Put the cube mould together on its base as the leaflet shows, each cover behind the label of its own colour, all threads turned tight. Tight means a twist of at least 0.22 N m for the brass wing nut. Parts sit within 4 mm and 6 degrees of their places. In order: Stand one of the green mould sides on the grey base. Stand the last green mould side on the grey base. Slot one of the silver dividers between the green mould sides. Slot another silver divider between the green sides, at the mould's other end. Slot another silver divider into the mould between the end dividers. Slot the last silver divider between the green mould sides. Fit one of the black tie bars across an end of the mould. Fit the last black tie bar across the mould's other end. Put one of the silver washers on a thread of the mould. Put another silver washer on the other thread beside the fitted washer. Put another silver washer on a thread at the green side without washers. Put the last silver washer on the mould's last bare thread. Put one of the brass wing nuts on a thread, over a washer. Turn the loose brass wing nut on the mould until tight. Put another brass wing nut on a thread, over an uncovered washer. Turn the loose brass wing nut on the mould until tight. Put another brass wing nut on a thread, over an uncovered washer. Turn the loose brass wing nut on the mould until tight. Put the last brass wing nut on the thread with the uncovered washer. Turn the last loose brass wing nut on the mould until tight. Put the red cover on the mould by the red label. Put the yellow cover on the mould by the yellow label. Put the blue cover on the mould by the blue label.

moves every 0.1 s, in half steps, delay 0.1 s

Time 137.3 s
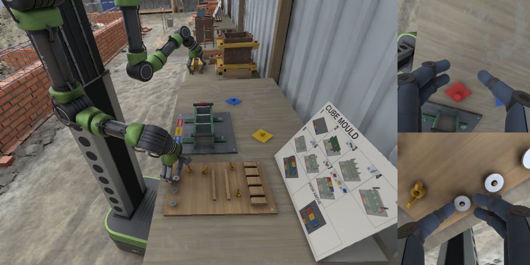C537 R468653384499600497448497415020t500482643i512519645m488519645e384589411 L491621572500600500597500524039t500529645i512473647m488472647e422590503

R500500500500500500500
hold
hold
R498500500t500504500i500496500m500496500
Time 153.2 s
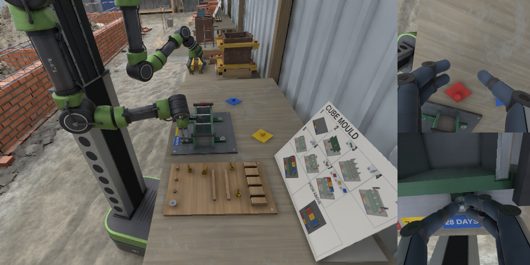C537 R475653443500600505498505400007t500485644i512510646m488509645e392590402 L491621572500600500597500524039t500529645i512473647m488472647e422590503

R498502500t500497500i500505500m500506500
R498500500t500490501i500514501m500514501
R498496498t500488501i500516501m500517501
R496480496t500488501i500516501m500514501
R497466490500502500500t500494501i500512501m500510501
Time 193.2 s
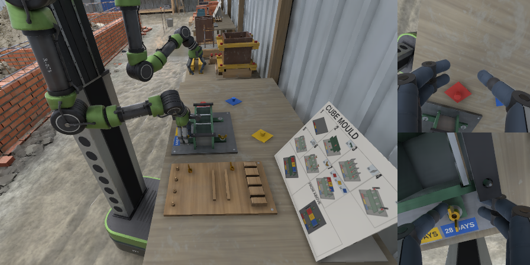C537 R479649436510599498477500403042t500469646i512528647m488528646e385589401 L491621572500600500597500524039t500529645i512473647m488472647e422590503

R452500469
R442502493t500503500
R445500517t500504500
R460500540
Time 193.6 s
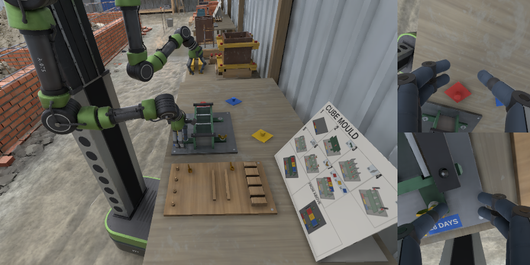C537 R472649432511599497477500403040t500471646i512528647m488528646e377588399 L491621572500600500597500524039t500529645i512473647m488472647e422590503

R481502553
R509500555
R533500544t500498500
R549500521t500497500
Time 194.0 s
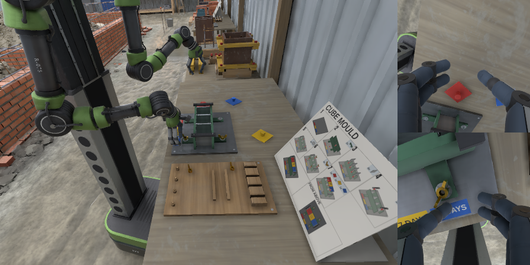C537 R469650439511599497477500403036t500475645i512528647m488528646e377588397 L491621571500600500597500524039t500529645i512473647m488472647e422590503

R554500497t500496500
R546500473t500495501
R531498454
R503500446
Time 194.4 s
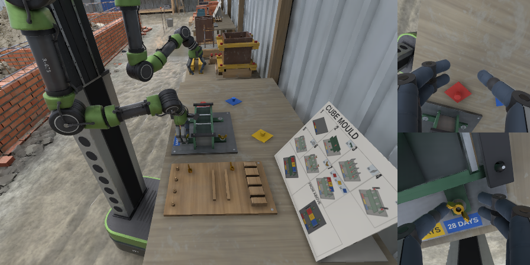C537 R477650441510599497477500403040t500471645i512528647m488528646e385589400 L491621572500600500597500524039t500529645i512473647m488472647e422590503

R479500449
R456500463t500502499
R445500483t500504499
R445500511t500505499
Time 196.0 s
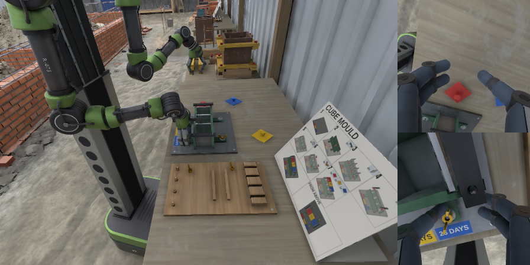C537 R478650435510599498477500403043t500467646i512528647m488528646e384589401 L491621572500600500597500524039t500529645i512473647m488472647e422590503

R442500501t500504500
R448500527t500505500
R463502546t500504500
R491502554
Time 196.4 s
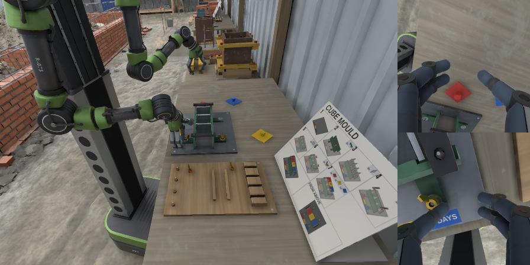C537 R470650433511599497477500403039t500471646i512528647m488528646e376588399 L491621572500600500597500524039t500529645i512473647m488472647e422590503

R515502553t500499500
R540500536
R553498515t500497500
R551498487t500496500
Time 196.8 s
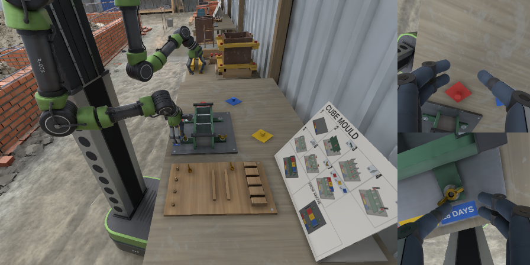C537 R472650442510599497477500403036t500474645i512528647m488528646e383589398 L491621572500600500597500524039t500529645i512473647m488472647e422590503

R540498466t500496500
R520500459t500497500
R504500466
R495500478
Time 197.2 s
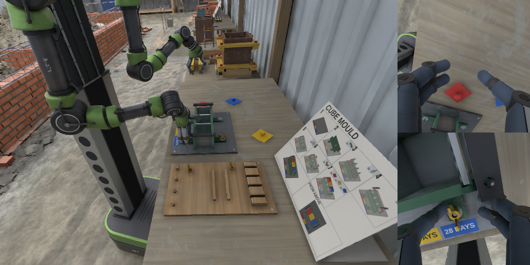C537 R479650437510599498477500403042t500468645i512528647m488528646e385589400 L491621572500600500597500524039t500529645i512473647m488472647e422590503

Rt500502500
Rt500503500
Rt500504500
Rt500505500
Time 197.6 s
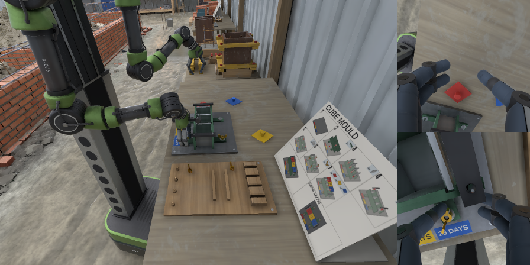C537 R478650436510599497477500403043t500468646i512528647m488528646e385589400 L491621572500600500597500524039t500529645i512473647m488472647e422590503

hold
Rt500505500
Rt500504499
R496500496t500504499
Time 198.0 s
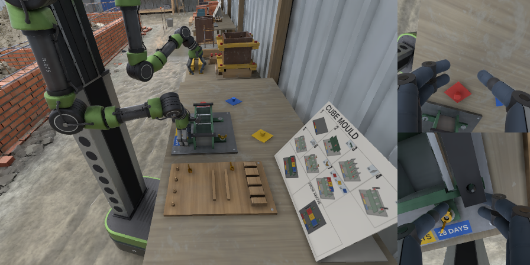C537 R479650436510599497477500403041t500470646i512528647m488528646e385589400 L491621572500600500597500524039t500529645i512473647m488472647e422590503

R495500490
R489500481
R477500475
R463500478
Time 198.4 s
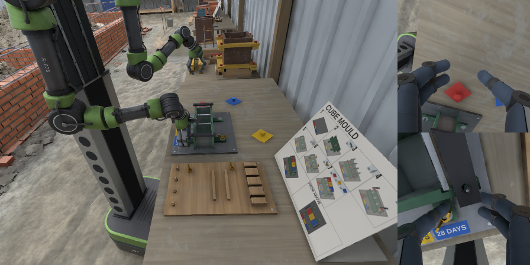C537 R478650434511599497477500403040t500471646i512528647m488528646e383589400 L491621572500600500597500524039t500529645i512473647m488472647e422590503

R452500491
R449498511
R458500532
R473500547
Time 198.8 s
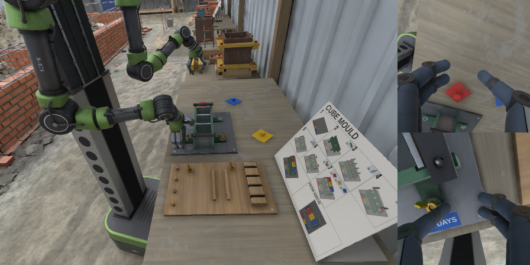C537 R470650433510599497477500403037t500474645i512528647m488528646e376587398 L491621572500600500597500524039t500529645i512473647m488472647e422590503

R499500550t500498500
R519500545
R534500530t500496501
R541500516t500495501
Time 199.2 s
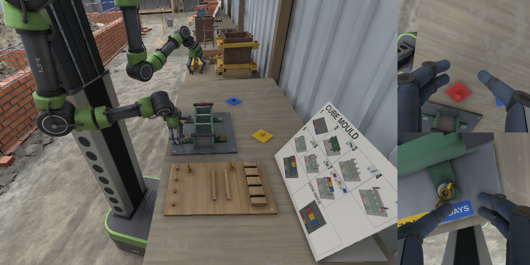C537 R469651440510599497477500403035t500475644i512528647m488528646e378588397 L491621572500600500597500524039t500529645i512473647m488472647e422590502

R540500498t500495501
R535498486t500495501
R527498476t500496501
R520498471
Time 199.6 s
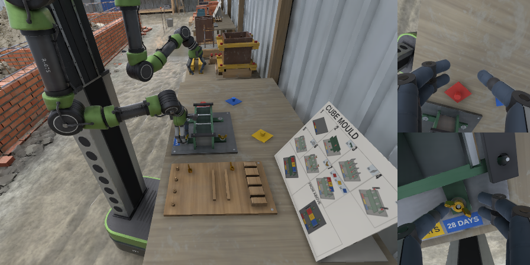C537 R477651441510599497477500403041t500469646i512528647m488528646e385589400 L491621572500600500597500524039t500529645i512473647m488472647e422590503

R512500471
R506500474t500503500
R501500478t500506499
R499500480t500509499
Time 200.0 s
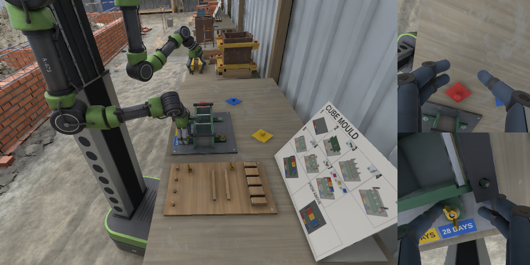C537 R478651437510599498478500402048t500463647i512528647m488528646e385589400 L491621572500600500597500524039t500529645i512473647m488472647e422590503

Rt500511498
R501500486t500514498
R499500488t500515497
Rt500516497
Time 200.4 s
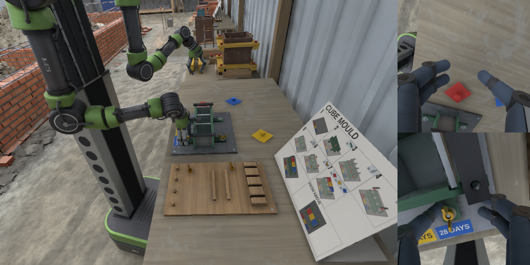C537 R478651436510599498478500403048t500463646i512528647m488528646e385589400 L491621572500600500597500524039t500529645i512473647m488472647e422590503

R499500490t500517497
Rt500518497
Rt500519496
Rt500520496
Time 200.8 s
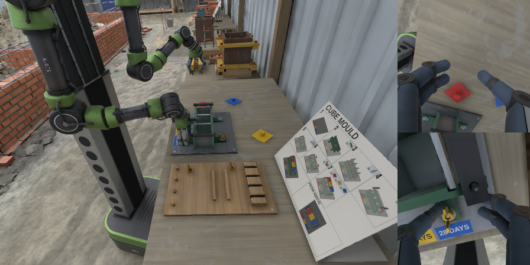C537 R478651436510599498477500403046t500465646i512528647m488528646e385589400 L491621572500600499597500524039t500529645i512473647m488472647e422590502

Rt500520496
Rt500520495
Rt500521495
R497500486
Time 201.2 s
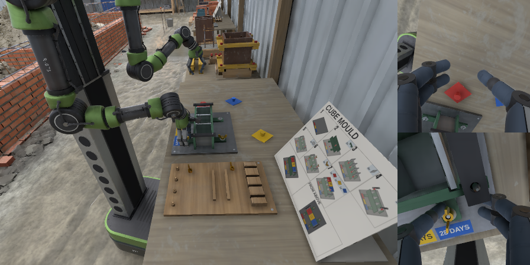C537 R478651436510599498477500403044t500467646i512528647m488528646e385589400 L491622572500600499597500524039t500529645i512473647m488472647e422590502

R495498482t500521495
R493500482t500522494
R491500481t500523494
R491500481t500524493
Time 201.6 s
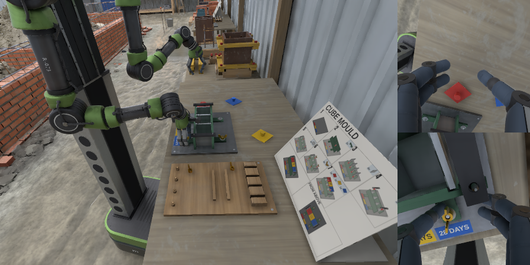C537 R478651436511599498477500403044t500466646i512528647m488528646e384589400 L491622572500600499597500524039t500529645i512473647m488472647e422590502

Rt500525493
Rt500526492
Rt500527492
Rt500528492
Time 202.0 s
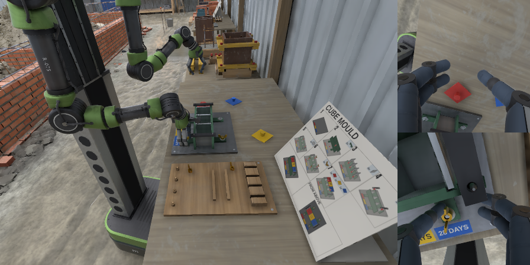C537 R478651436511599498477500403045t500466646i512528647m488528646e384589400 L491622572500600499597500524039t500529645i512473647m488472647e422590502

Rt500529491
Rt500530491
R495500486t500530490 L497498484500508500500t500495500i500505500m500505500
R498500494t500531490 L494498458500528502500
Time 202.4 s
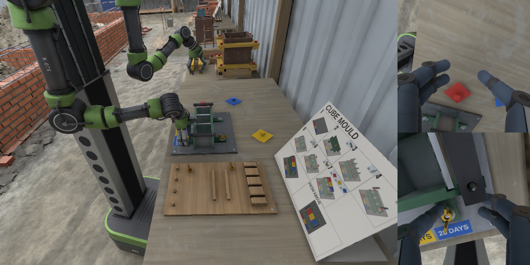C537 R478651436511599498477500403044t500467646i512528647m488528646e384589400 L491622572500600499597500523038t500528645i512473647m488473647e422590502

R500498502t500532489 L492500423498552504500t500495500i500505500m500505500
R500492506 L490502391498572506500t500498500i500502500m500502500
R498482506 L490506369498584508500t500490497i500508498m500508498
R496472504 L488506359497590510500t500498499i500502499m500502499
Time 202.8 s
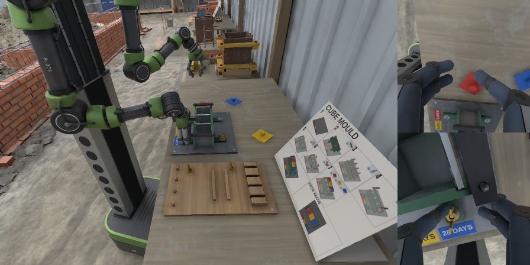C537 R479650438510599497477500403035t500476645i512528647m488528646e386589400 L490622555496600499599504485027t500522645i512478647m488478646e417589498

R494456500t500522491 L488508355495592512500t500490497i500508498m500508498
R492434492t500518492 L487508353495588514500t500503502i500499501m500499501
R497420482500502500500t500500501 L487508351497584514500i500498501
R502412468500506502500t500481507 L489508351499580512500t500505502
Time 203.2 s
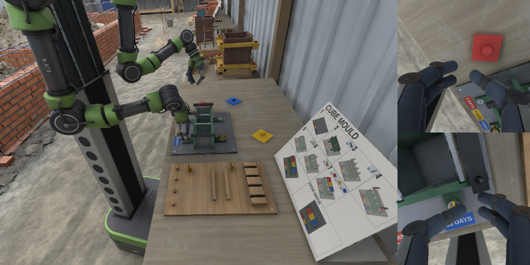C537 R478642438511599497477500403015t500496637i512528647m488528646e385589400 L489624532489599502579510440018t500518644i512482646m488482646e410588497

R507418450500508502500t500477508 L489508353502578508500
R510426424502512504500t500482505 L489510353502572504500m500499500
R512436403502516504500 L489508351504568502500
R513450381502518504500 L487508351504564500500
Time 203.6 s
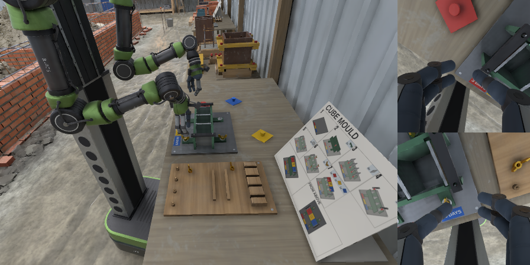C537 R480626425509600498470501405038t500473645i512528647m488528646e386589402 L487626503487598512538516409024t500521646i512480646m488480647e403587508

R514464367500520504500 L487508349504560500500
R516476357500522504500 L487508351504554502500
R519486355500524504500 L489510349506550502500
R517494353502524506500 L489508349506546502500
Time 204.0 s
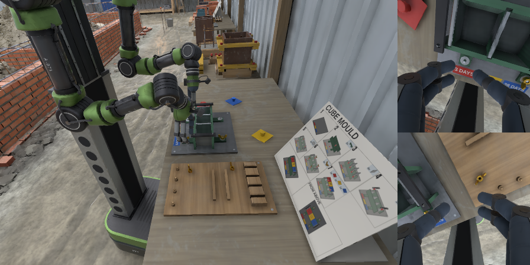C537 R483621404506600498459501409039t500471645i512528647m488528646e390590405 L485627480491598519508519402024t500521646i512480646m488480647e408588516

R517498353502522506500 L489508349506542502500
R517500353500522504500 L489508349506538502500
R517500355500522504500 L487508349506534502500
R517500355500524504500 L487508349508530502500
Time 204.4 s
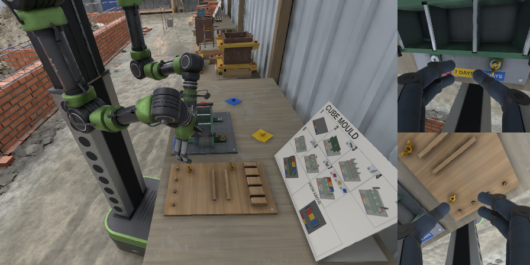C537 R487621375503600499445501416039t500471645i512528647m488528646e403590400 L484629450496596526479525405024t500521646i512480646m488480647e428590510

R516500363502522504500 L487508351508526502500
R513500383502518504500 L489510351508522500500
R509500414500514502500 L489516353506516500500
R505498454 L488526357506512500500
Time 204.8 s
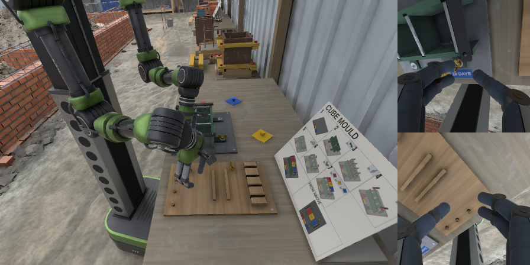C537 R489621354500600501437501423039t500471645i512528647m488528646e411589393 L482631427499595532466530411024t500521646i512480646m488480647e438589496

R501498484 L488534371504508500500
L490544393504506498500
R498498504 L493552419
L495558450500502500500
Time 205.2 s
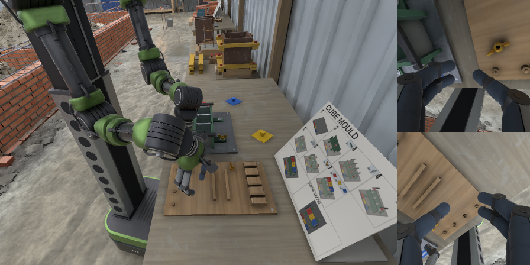C537 R490621350500600500435500424039t500471645i512528647m488528646e414588390 L480638404501593536462534414024t500521646i512480646m488480647e445583477

L498552472500500500500
L499534490
hold
hold
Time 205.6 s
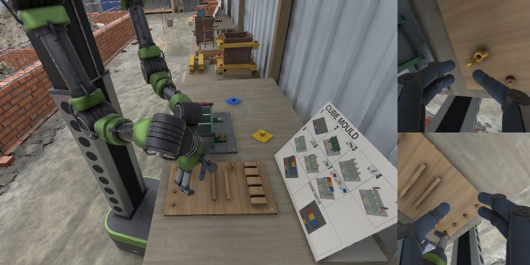C537 R490621350500600500435500424039t500471645i512528647m488528646e414588390 L480646399501593537461535415024t500521646i512480646m488480647e448579470

hold
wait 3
R500498504 L500498504
hold
hold
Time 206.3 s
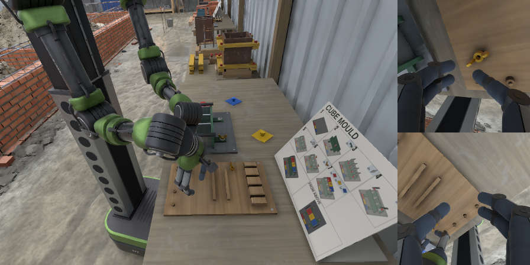C537 R490621350500600500435500424039t500471645i512528647m488528646e414588390 L480646399501593537461534414024t500521646i512480646m488480647e447579471

hold
L498518504500498500500t500497500i500502500m500502500
L496536502t500495500i500505500m500505500
L496542502500498500500t500495500
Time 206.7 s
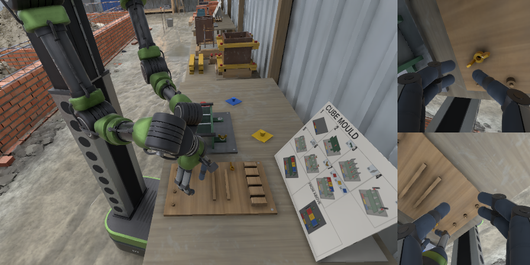C537 R490621350500600500435500424039t500471645i512528647m488528646e414588390 L480648399501593537462534414022t500520646i512480646m488481646e447579471

L498534502t500495500i500505500m500505500
Lt500495500i500505500m500505500
Lt500495500i500505500m500505500
L498500502t500495500i500505500m500505500
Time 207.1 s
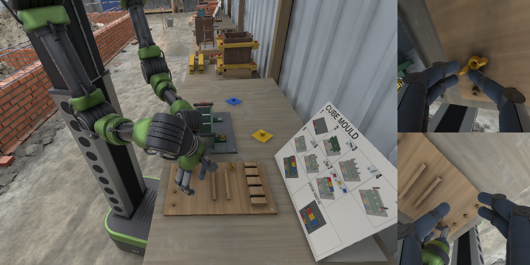C537 R490621350500600500435500424039t500471645i512528647m488528646e414588390 L480653399501593537462534414009t500513646i512487647m488487647e448579470

Lt500495500i500505500m500505500
Lt500495500i500505500m500505500
Lt500495500i500505500m500505500
Lt500496500i500505500m500505500
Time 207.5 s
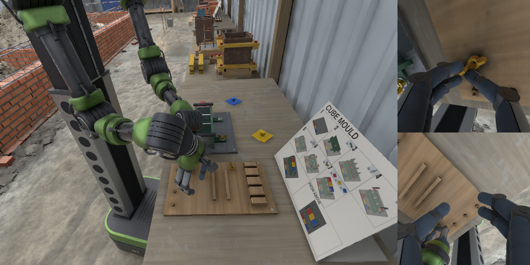C537 R490621350500600500435500424039t500471645i512528647m488528646e414588390 L480654399501593537462534414000t500509646i512491647m488492647e448579470

Lt500496498i500503499m500503499
Lt500492495i500507496m500505497
L500496502t500488493i500510494m500507495
L500488502t500490494m500506496
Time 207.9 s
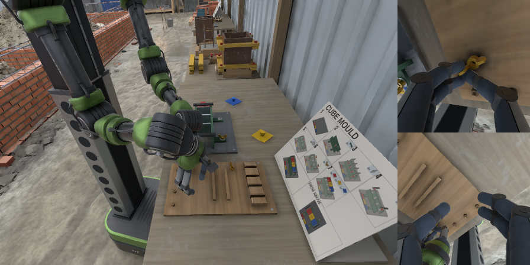C537 R490621350500600500435500424039t500471645i512528647m488528646e414588390 L480654399501593537462534414000t500505644i512493646m488497645e448579470

L500476502t500490495i500510495m500506497
L498456504t500491496
L498442504
L498452504i500511496
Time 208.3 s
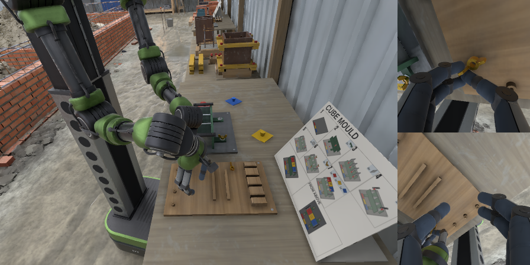C537 R490621350500600500435500424039t500471645i512528647m488528646e414588390 L480647399501593536462534414000t500505644i512493646m488497644e447580471

hold
hold
hold
L503478510
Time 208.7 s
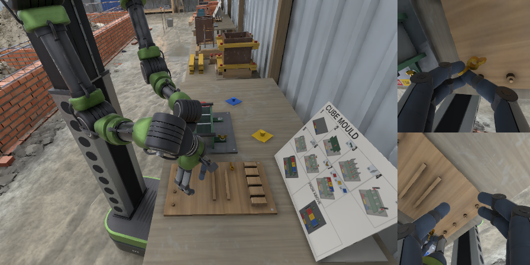C537 R490621350500600500435500424039t500471645i512528647m488528646e414588390 L480644399501593537462534414000t500505644i512493646m488497644e447580471

L510460527500498500500
L523446555498496500500
L533446584
L544454611498496498500
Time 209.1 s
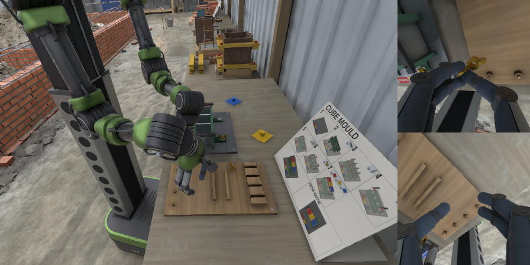C537 R490621350500600500435500424039t500471645i512528647m488528646e414588390 L482637405500593536464534413000t500505644i512493646m488497644e447581474

L551460627500496498500
L556468638500494498500
L558474640500494498500
L558480642500494498500
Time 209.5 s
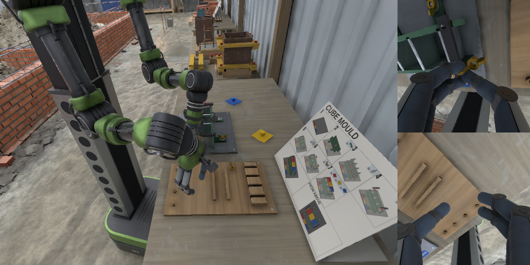C537 R490621350500600500435500424039t500471645i512528647m488528646e414588390 L492630427500594535466533412000t500505644i512493646m488497644e444586488

L558484642500494498500
L558490642500494498500
L558494642500494498500
L558504642500494496500
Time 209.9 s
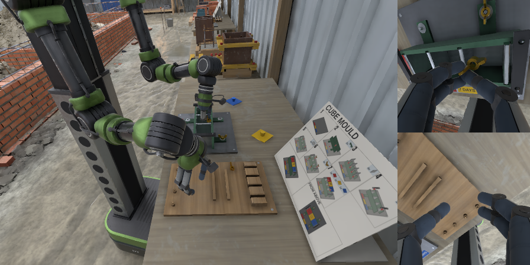C537 R490621350500600500435500424039t500471645i512528647m488528646e414588390 L503628455500594533471532410000t500505644i512493646m488497644e440589501

L558514640500494496500
L554528629
L549540615500496498500
L539556592
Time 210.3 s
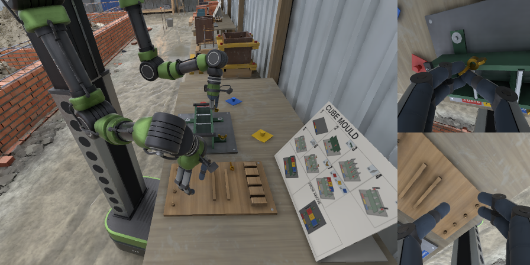C537 R490621351500600500435500424039t500471645i512528647m488528646e414588390 L513632479500595533474531409000t500505644i512493646m488497644e438590506

L528566570500498498500t500491496i500511494
L516574543500498498500
L509572525
L501550510
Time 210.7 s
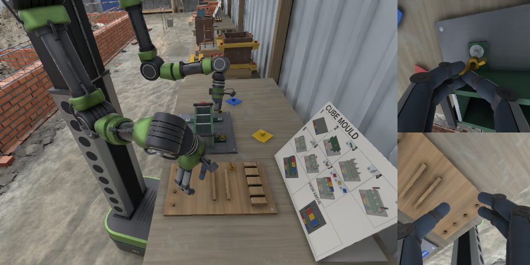C537 R490621351500600500435500424039t500471645i512528647m488528646e414588390 L517645488500595532476531408000t500505644i512494646m488497644e438590507

hold
hold
hold
hold
hold
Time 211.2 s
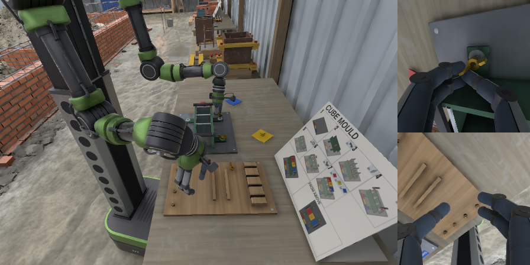C537 R490621351500600500435500424039t500471645i512528647m488528646e414588390 L517648489500595533476532408000t500505644i512494646m488497644e437590507

L498504502
L498508502
L498510502
R498498502 L498508500
L500506500
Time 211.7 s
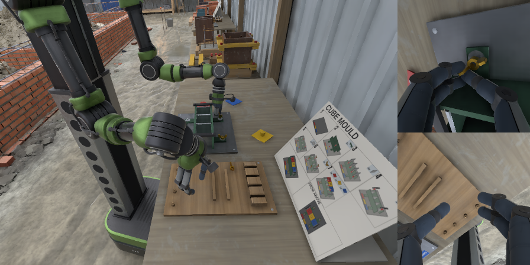C537 R490621351500600500435500424039t500471645i512528647m488528646e414588390 L517649489500595533476532408000t500505644i512494646m488497644e437590507

L500506500
hold
L498502502
hold
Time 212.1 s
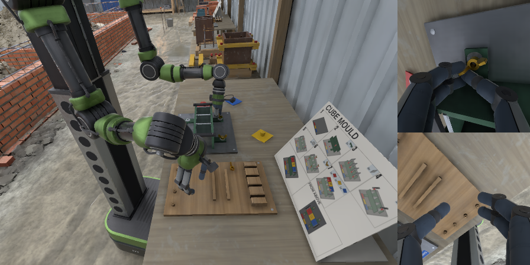C537 R490621351500600500435500424039t500471645i512528647m488528646e414588390 L517650489500595533476532408000t500505644i512494646m488498644e437590507

hold
L498500502496500500500t500496498i500506498m500503499
L498498504490500501500t500499500i500500501m500501500
L496496506482498505500t500502500i500499500m500498500
L495496510473496510500t500503500i500498500m500497500
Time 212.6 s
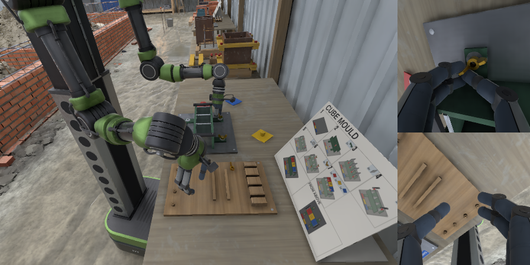C537 R490621351500600500435500424039t500471645i512528647m488528646e414588390 L517650489500596529476528407000t500506645i512492647m488497645e437590507

L499496510469496512500t500504499i500496499m500496499
L503494510467496512500t500509500i500491499m500491500
L508494508471498510500t500517501i500481500m500482502
L508494506478498507500t500518501m500480502
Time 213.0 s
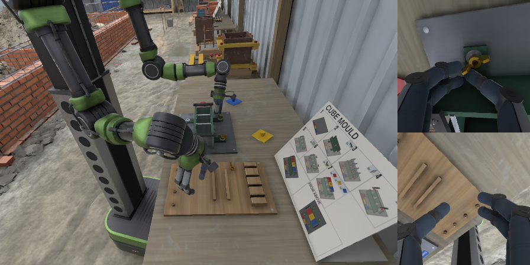C537 R490621351500600500435500424039t500471645i512528647m488528646e414588390 L517649490493599511477509403006t500512644i512487646m488491644e439590508

L502498508486498505500t500514501
L493498514
L492500526m500496500
L496500534
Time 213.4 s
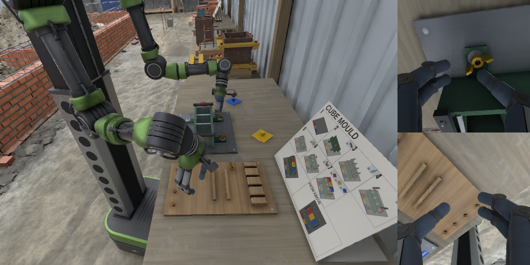C537 R490621351500600500435500424039t500471645i512528647m488528646e414588390 L517649492489599502478500403038t500529645i512472646m488473646e441589509

L512500539
L530500538
L547498521
L554498501
